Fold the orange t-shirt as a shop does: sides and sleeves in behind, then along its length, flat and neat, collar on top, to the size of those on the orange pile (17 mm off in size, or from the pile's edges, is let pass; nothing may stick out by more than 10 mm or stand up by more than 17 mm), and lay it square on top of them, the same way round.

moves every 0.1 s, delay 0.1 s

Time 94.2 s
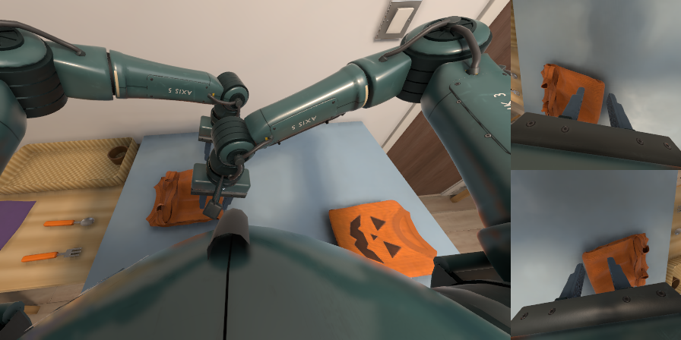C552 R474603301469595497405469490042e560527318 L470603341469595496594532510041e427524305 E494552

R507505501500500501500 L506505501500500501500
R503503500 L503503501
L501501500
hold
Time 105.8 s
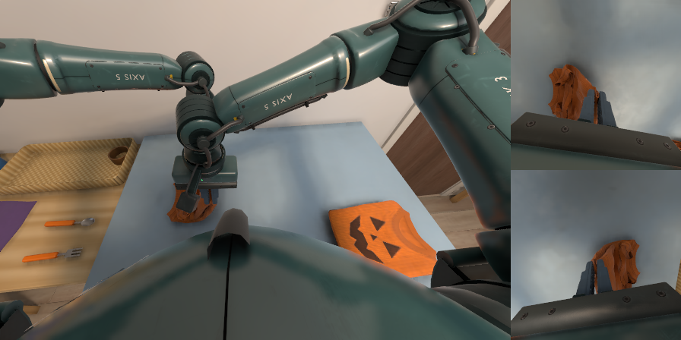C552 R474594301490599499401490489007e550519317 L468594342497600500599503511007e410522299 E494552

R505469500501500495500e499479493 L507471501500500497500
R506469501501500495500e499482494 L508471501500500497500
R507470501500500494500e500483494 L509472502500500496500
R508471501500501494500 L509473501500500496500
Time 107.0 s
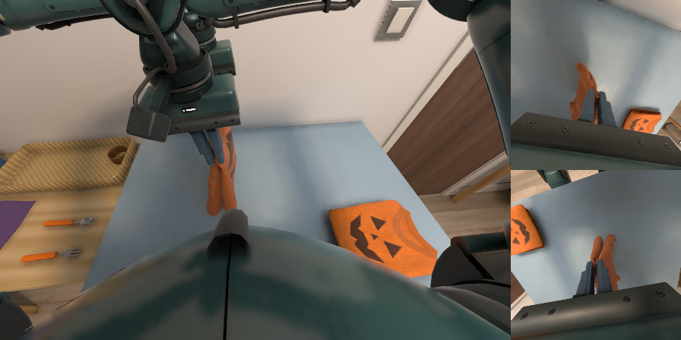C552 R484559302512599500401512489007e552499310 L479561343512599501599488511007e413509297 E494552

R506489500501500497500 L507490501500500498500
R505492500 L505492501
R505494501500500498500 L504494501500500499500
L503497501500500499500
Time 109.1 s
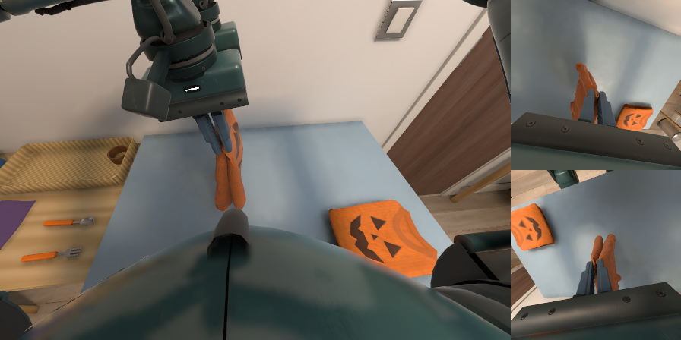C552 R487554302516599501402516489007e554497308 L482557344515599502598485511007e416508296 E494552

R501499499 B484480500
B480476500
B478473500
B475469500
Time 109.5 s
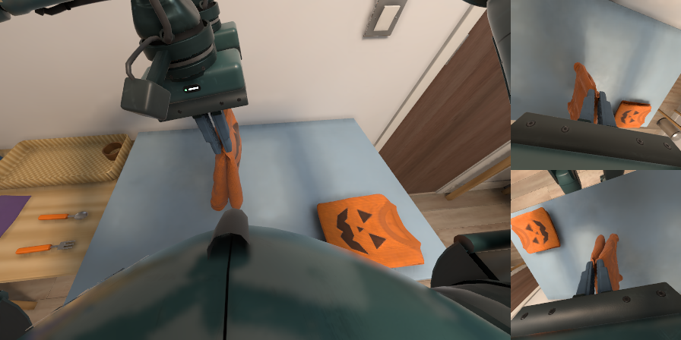C552 R487554302516599501402516489007e553497308 L482557344515599502598485511007e415508297 E494552

B472466500
B470464499
B470462499
B470462500
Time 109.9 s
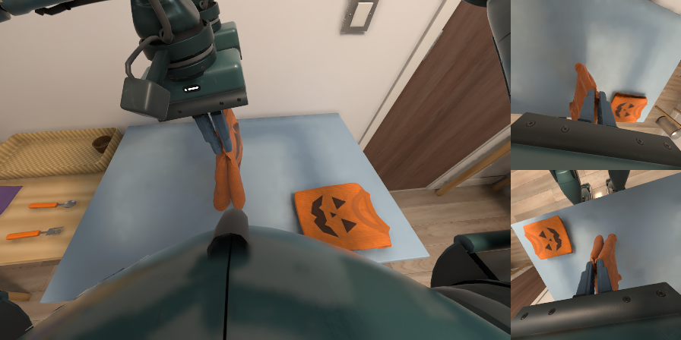C552 R486554302516599501402516489007e555497307 L482557344515599502598485511007e417508296 E494552

B469462500
B470464500
B472465500
B474467500
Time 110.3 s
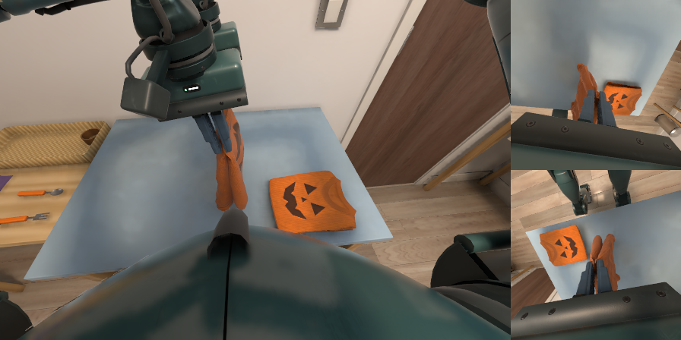C552 R486554302516599502402516489007e555497307 L482557344515599502598485511007e417508296 E494552

B476470500
B478474500
B482479500
B486483499
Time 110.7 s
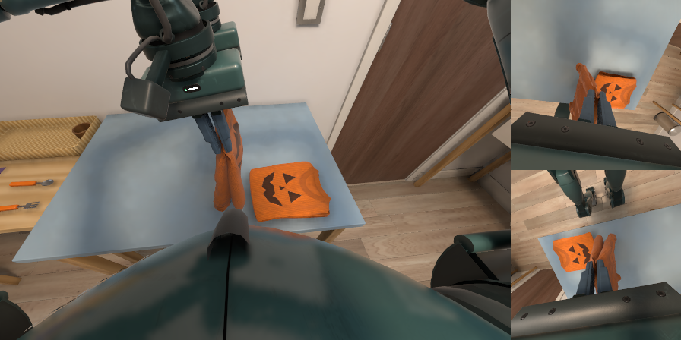C552 R486554302515599502402516489007e553497309 L482557344515599502598485511007e415508297 E494552

B491488500
B495493500
hold
hold
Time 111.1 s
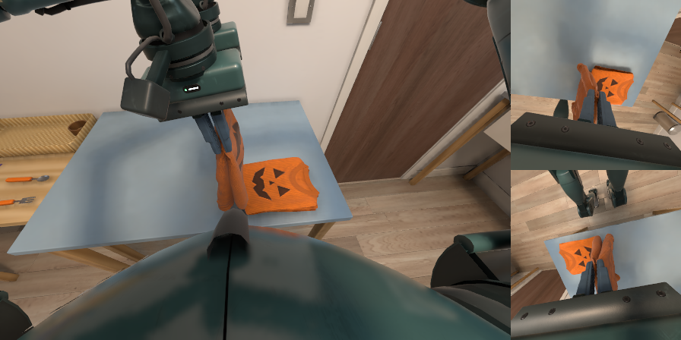C552 R486554302516599502402516489007e553497309 L482557344515599502598485511007e415508297 E494552

hold
hold
hold
hold
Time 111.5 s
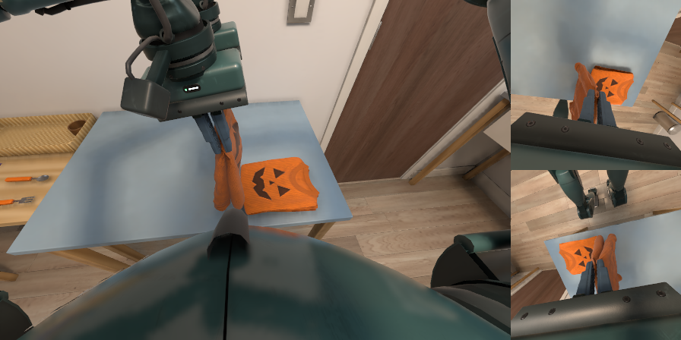C552 R487554302516599501402516489007e553497308 L482557344515599502598485511007e415508297 E494552

hold
hold
hold
hold
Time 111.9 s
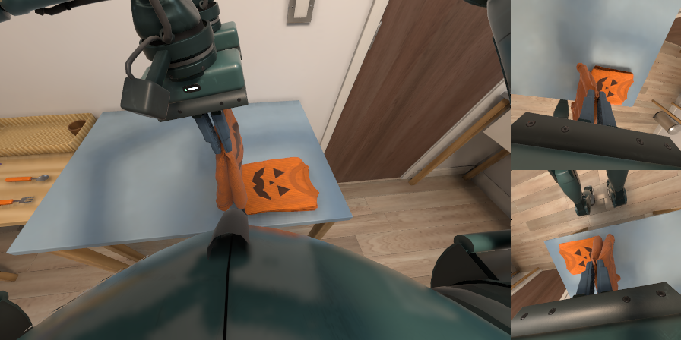C552 R486554302516599501402516489007e553497308 L482557344515599502598485511007e415508297 E494552

hold
hold
hold
hold
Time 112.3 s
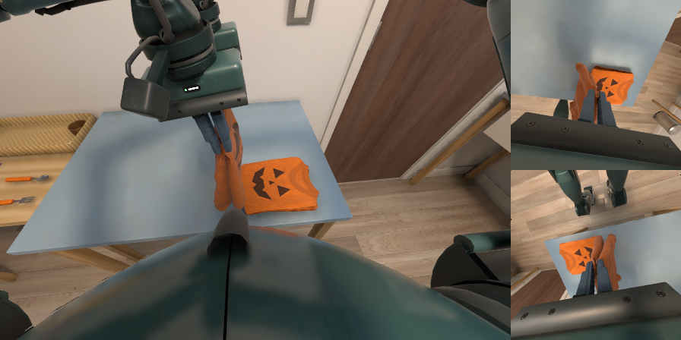C552 R486554302516599501402516489007e553497308 L482557344515599502598485511007e415508297 E494552

hold
R502500500 L502500500
R505500500 L504500500
R508500501 L508500501500500499500
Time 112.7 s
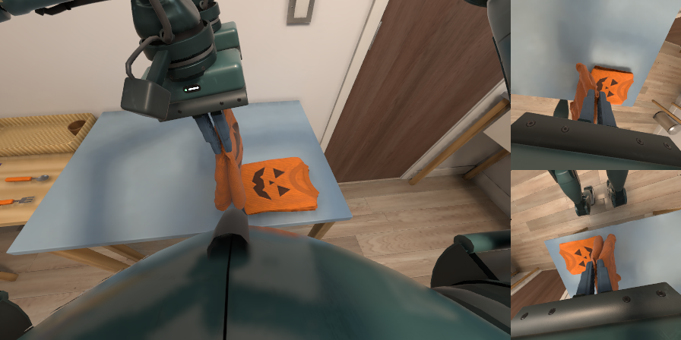C552 R487554302516599501402516489007e553497308 L482557344515599502598485511007e415508297 E494552

R511500501500500499500 L511500501500500498500
R514500502 L514500502
R517499502500500498500 L516500502500500498500
R520499502501500497500 L520500502501500498500
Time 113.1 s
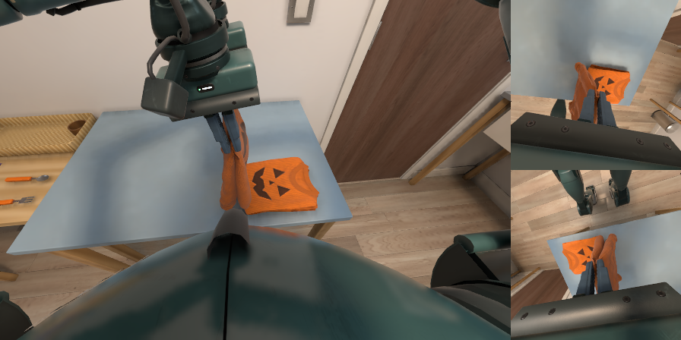C552 R492554303517599502402517489007e559498309 L488557344517599502598483511007e419509299 E494552

R522500502501500497500 L522500503501500497500
R524500502500500497500 L525499503501500497500
R527499503500500497500 L527499503500500496500
R529499503500500496500e522498495 L529499503500500496500
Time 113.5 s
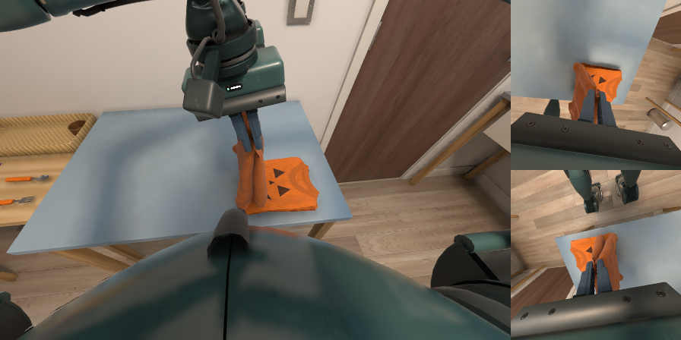C552 R501554304521598502403521489007e567498308 L497556345520598502597479510007e426509301 E494552

R530499503500500496500 L530499503501500496500
R531499503500500495500 L532499504501500496500
R533499503501500495500 L533500504501500495500
R534500504501500495500e524498491 L534500504501500494500
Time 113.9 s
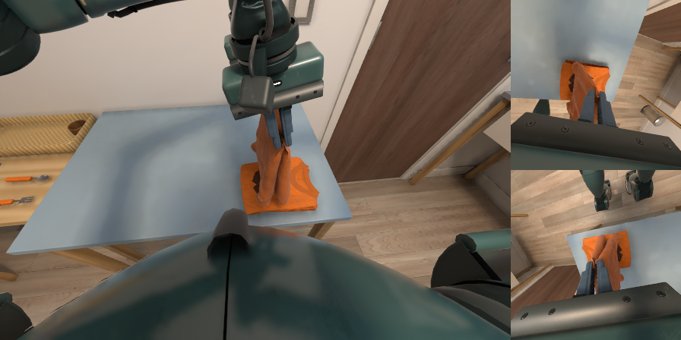C552 R514554305526596503404527490007e576498306 L510556347526597503596474510007e436511303 E494552

R534500504501500495500e523490485 L534499504501499494500
R534499503500500494500e522488483 L535499504501499494500
R534499503500500494500e520488482 L535500504501500494500
R534500504501500493500e519493485 L534501504501500494500
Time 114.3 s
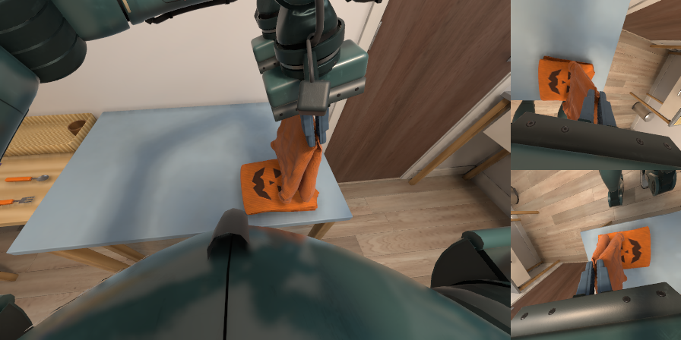C552 R529554307533594503406534490007e586494299 L525556348534594504593466511007e446513304 E494552

R534501504501500493500e518493484 L534501504501500493500
R533502503501500493500e515493484 L533502504501500493500
R531503503501500493500e514496487 L532503504501500493500
R529505503501500492500e510496490 L530504503501500492500
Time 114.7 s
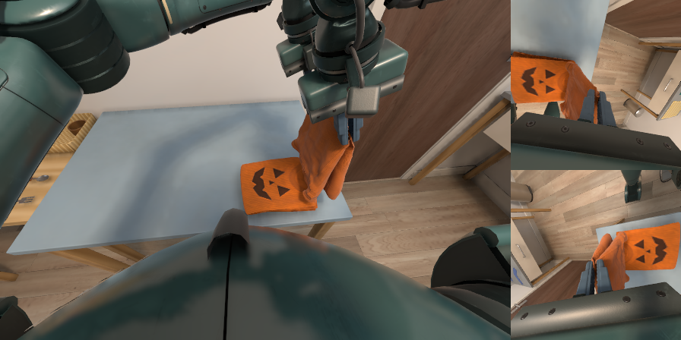C552 R543554309542591505410543490007e593492293 L539557350542590504590457510007e456517304 E494552

R527506503501500491500e505494491 L528506503501500491500
R522509503501500490500e501496496 L523509503502500491500
R518512502501500491500e498501501 L519512503502500491500
R513514501500500493500e497503505 L513514502501500493500
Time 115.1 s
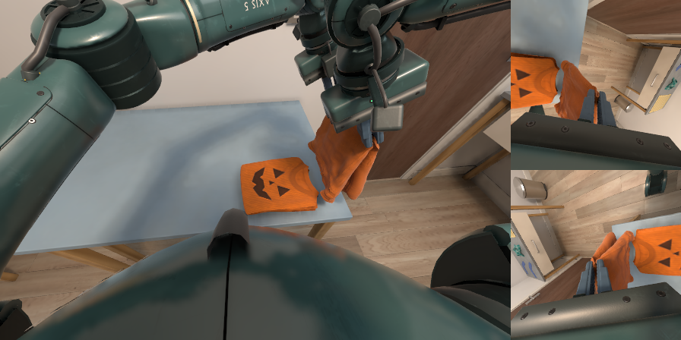C552 R553558310553584506416554491007e594491291 L550560351553585506584447509007e460522304 E494552

R508515501500500496500 L508515501500500495500
R502514500500500498500 L503514500
R499512500 L500512500
R498509500 L498509500
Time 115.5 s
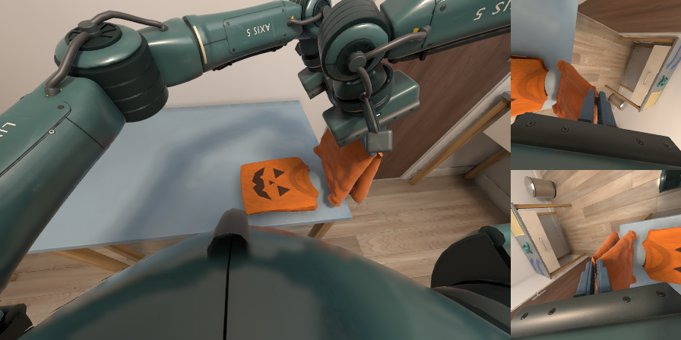C552 R556564310558581506419558491007e593493294 L553566351558581506581442509007e459526305 E494552

R499506500 L498506500
L499503500
hold
hold
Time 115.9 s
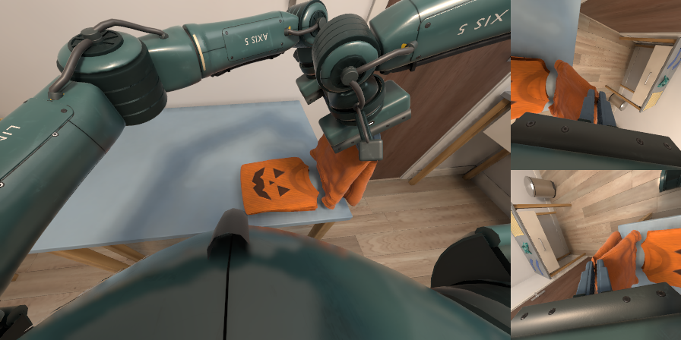C552 R556566310558581506419558491007e593493295 L552568351558581506581442509007e459527305 E494552

hold
hold
hold
hold
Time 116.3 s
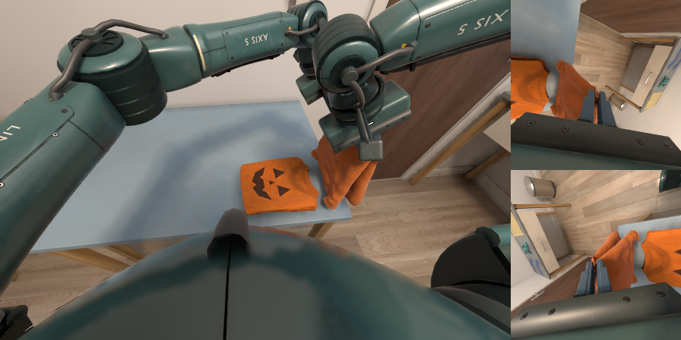C552 R556566310558581506419558491007e593493295 L552568351558581506581442509007e459527305 E494552

hold
hold
R497501500 L497501500500500499500
R494503499501500499500 L494503500
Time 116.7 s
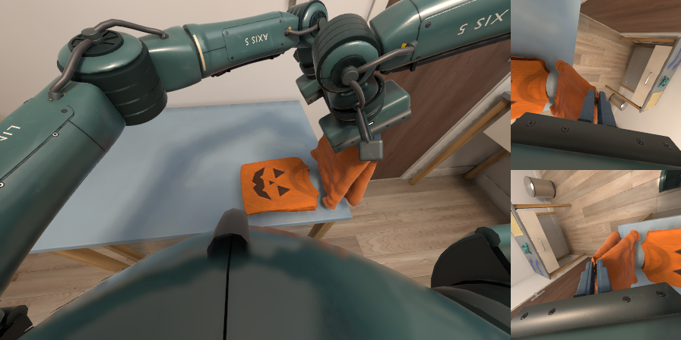C552 R556566310558581506419558491007e593493295 L552568351558581506581442509007e459527305 E494552

R491504499 L491504499500499498500
R490504498501500498500 L490504499
R489505498500500498500 L490505499500500498500
R488507498500500498500 L489506499500500498500
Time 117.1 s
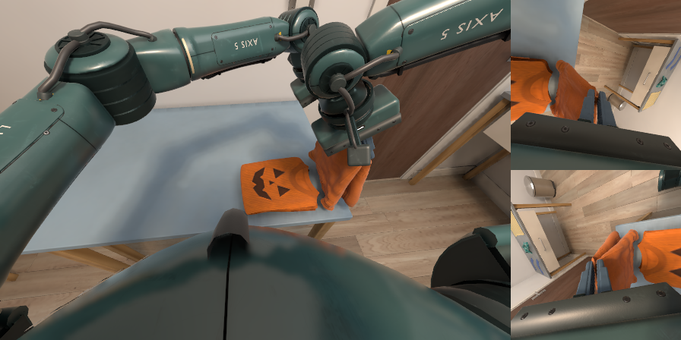C552 R552567310560580507420560492007e587493298 L548570351559580507580440509007e452528306 E494552

R487508499500500498500 L487507498500500497500
R485509499500500498500 L486509498500500497500
R484510498500500497500e474501511 L485510498500500497500
R483512498500500497500e472501511 L484511498500501497500
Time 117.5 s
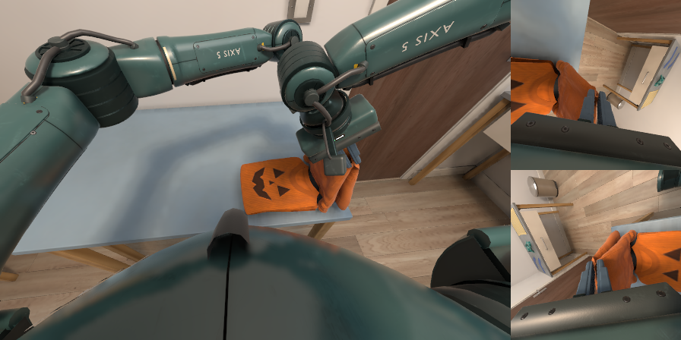C552 R546571309562578507422562491007e578494303 L543573350562578507577437509007e444531307 E494552

R482514497501500497500 L483512498500500497500
R482515498501500497500 L482514498500500497500
R481516498500500497500 L482515497500500497500
R480517498500501497500 L481516497501500496500
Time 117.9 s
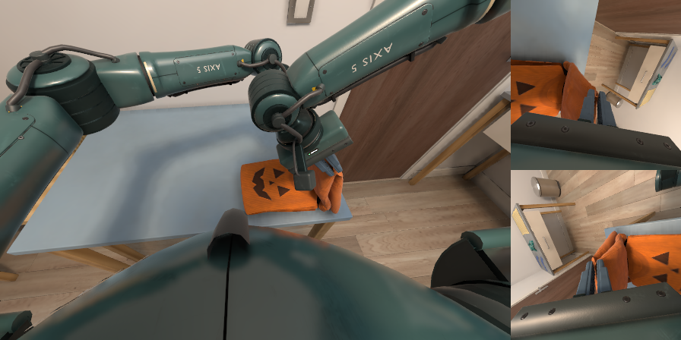C552 R539577308566575508426566492007e565497308 L536579349566575507575434509007e434535307 E494552

R479518497500500497500 L480517497501500496500
R479519497500500497500 L480517497500500496500
R479519497501500497500 L480517498500500497500
R479519498501500497500 L480517498500500497500
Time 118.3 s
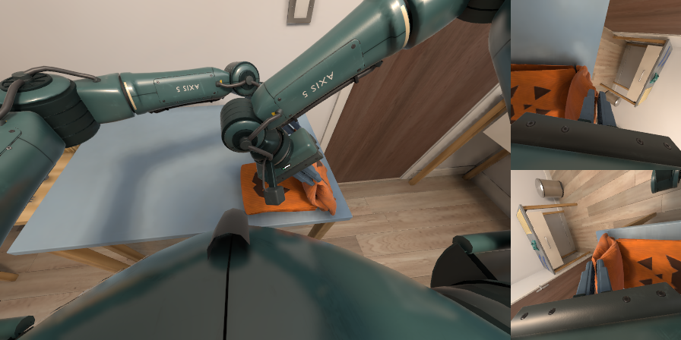C552 R531584307569572507428569492006e555501311 L529585348569572508571430508007e426539306 E494552

R478519498500500497500e467516503 L480517497500500496500
R478519497500500497500 L480517497500500496500
R478518497500500497500 L479517497500500497500
R479518497501500497500 L479516498501500497500
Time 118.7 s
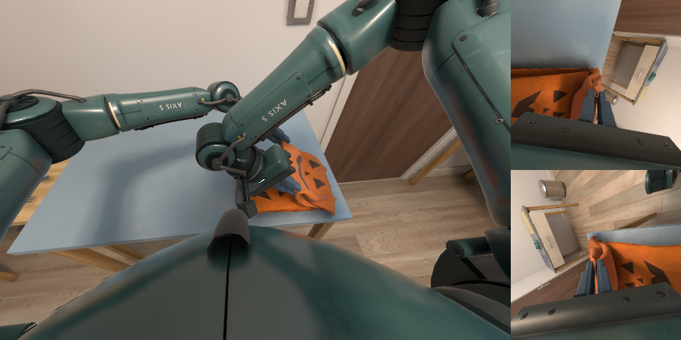C552 R522591306572568508432573493006e541508312 L520592347573568508568427508007e417546303 E494552

R479517498501500497500 L480515498501500497500
R480515498500500497500 L481514497500500497500
R481513498500500497500 L482513497500500497500
R482513497 L482512498500500497500
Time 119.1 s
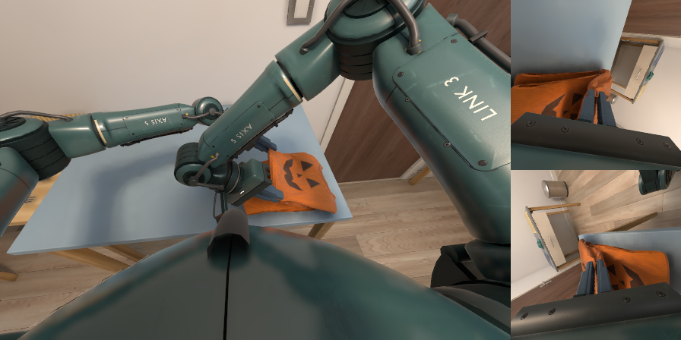C552 R513599305576565508435576494006e530516312 L512599346575565509565424507007e410552299 E494552

R483511497500499498500 L483511498500500497500
R484510498500500498500 L485509498
R485509499500500498500 L486508498500500498500
R487507499501500498500 L487507499
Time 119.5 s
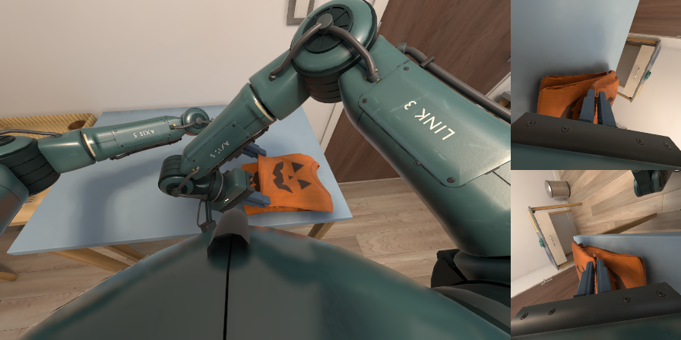C552 R506603304578562508438578493006e522523310 L504603345578562509562422507007e404556294 E494552

R488506499e490515497 L488506499501500498500
R490505498500500499500e496517500 L491504499
R495503499 L494503499500500499500
hold
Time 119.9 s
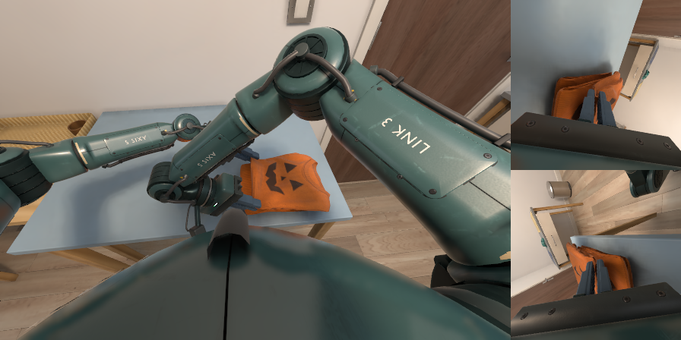C552 R501606303579560508440580494006e518529309 L500606345579560509560420507007e400559291 E494552

hold
R500500500
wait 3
R499500500 L499500500
R497501500 L497501500
R496502500 L496502500
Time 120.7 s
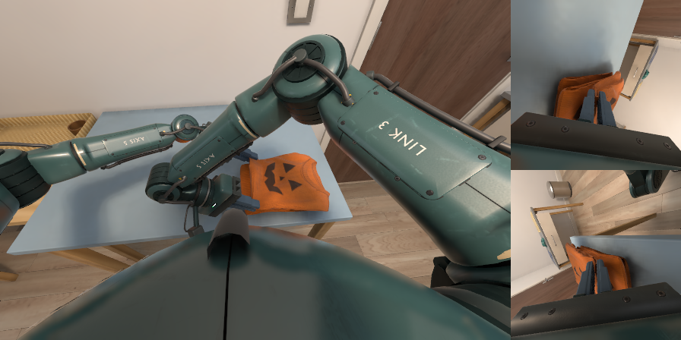C552 R500606303579560508440580494006e517530309 L499606345580560509560420507007e400559291 E494552

R496502499 L495502500500500501500
R495502499500500501500 L494502500
R495502499 L494502499500500501500
R494502500500499501500 L494502499
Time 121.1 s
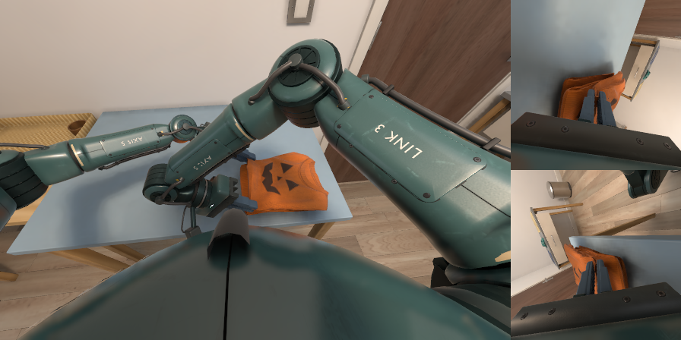C552 R498607303579561508439579494006e516531308 L497607345579561509560421507007e398559290 E494552

R495502500 L494502499500500501500
R495502500 L495502499
R496502500 L495502500500501501500
R496501500500500501500 L496502500
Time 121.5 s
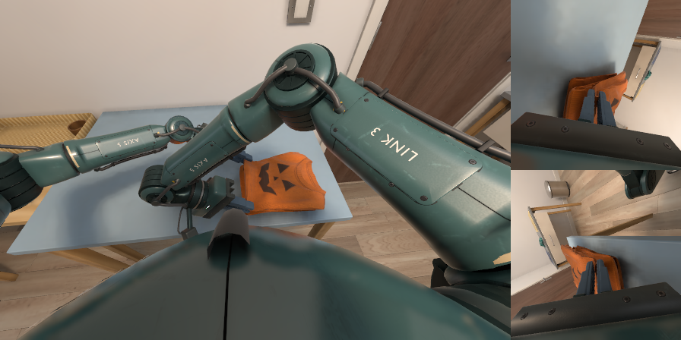C552 R496608303578561509439579493006e514532307 L494608344578562509561421507007e397559289 E494552

R497501500 L496501500
R498501500
hold
hold
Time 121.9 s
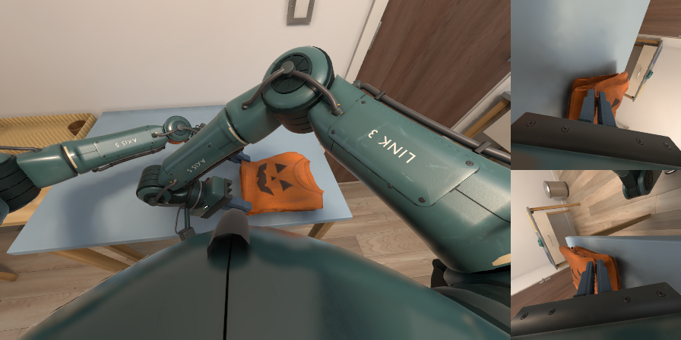C552 R495608303578562509438578493006e514532307 L493608344578562508562422506007e397559289 E494552

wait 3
R501499500500500500521 L501499500500499500520
R502497500 L502498500
R502496500 L502497501
R502497500 L503497501
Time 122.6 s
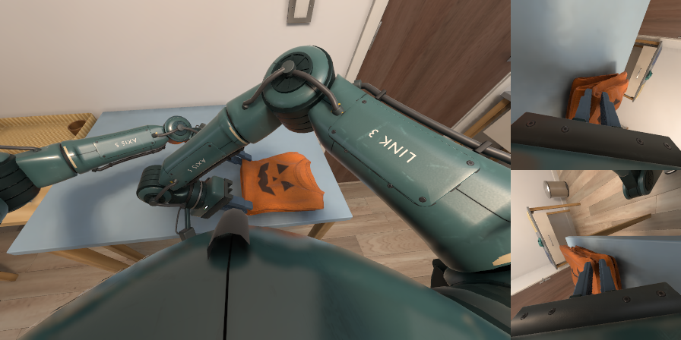C552 R496608303578562509438578493022e515531307 L494607344578562509562422507026e397559289 E494552

R502497500499501501500 L502497500500500501497
L501498500499500502490
R498499500500500502500 L498499500499500502497
R495500500500500503500 L496500500500500502508
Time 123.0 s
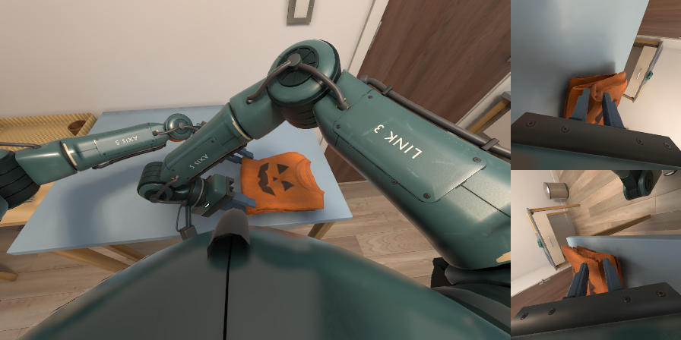C552 R496607303577563508437578493027e516531308 L494606344577563509563422507019e397558290 E494552

R493499500500500504500 L493500499500500504500
R492500499499500505500 L492500499499500505500
R492500499499500506500 L491500499499500506500
R491500499499500506500 L490500499499500507500
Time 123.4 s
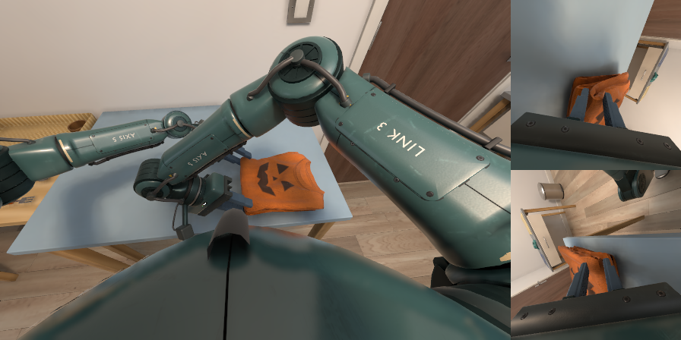C552 R494607303574567508433574493027e516530308 L492606344574567508567426508027e397555290 E494552

R490499499500500507500 L491499499499500507500
R490499499499500508500 L491498499499500508500
R492497499499500508500 L492498498499501508500e500482504
R493496499499500508500 L493496499499501508500e502482505
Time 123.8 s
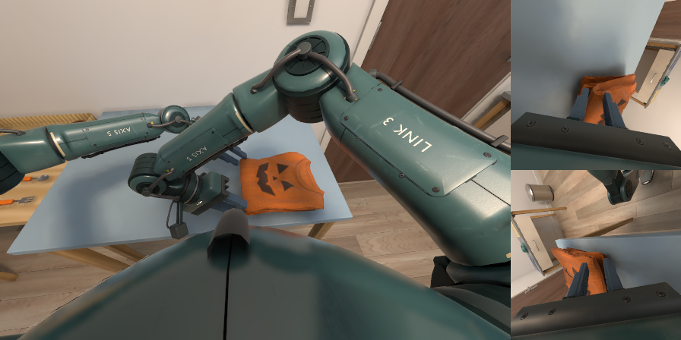C552 R489606302565575507425566492027e519528309 L487606344565576507575434509027e396548291 E494552

R495494499499500508500 L495493500499500508500e504486505
R496492500499500508500 L496491500499500508500e505487505
R497490500500500507500 L497490500500500507500e503485504
R498491500500500506500 L498492499500500506500
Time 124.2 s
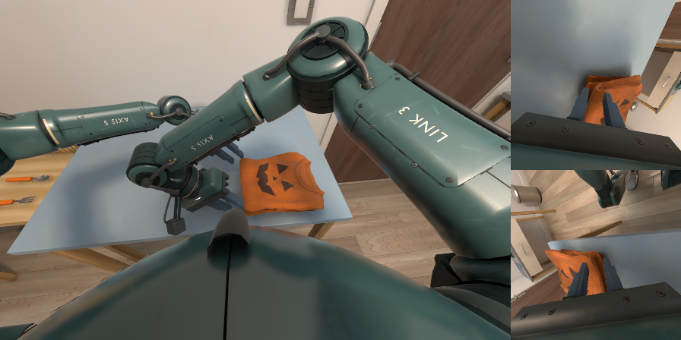C552 R487604302556582506418557491027e523525311 L485603343556582506582443509027e398543293 E494552

R499494500 L499495499499500504500
hold
R500500500
L500500500
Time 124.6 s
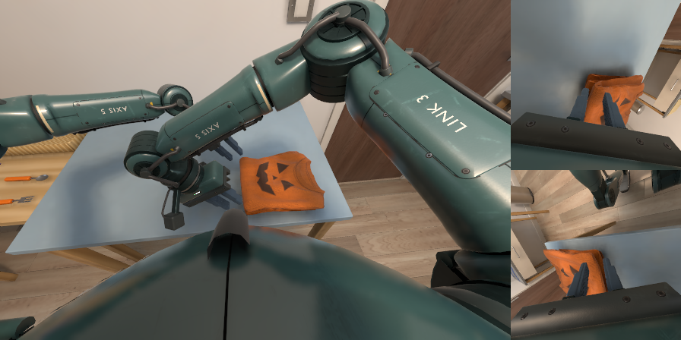C552 R487600302553585506416553491027e525522311 L485600343552585506585447510027e398540294 E494552

R501500499500500501500 L501499501
R503499498499500504500 L502498503500500503500
R506497497499500506500 L504497507500500506500
R510496495499500508500 L506496509499500509500
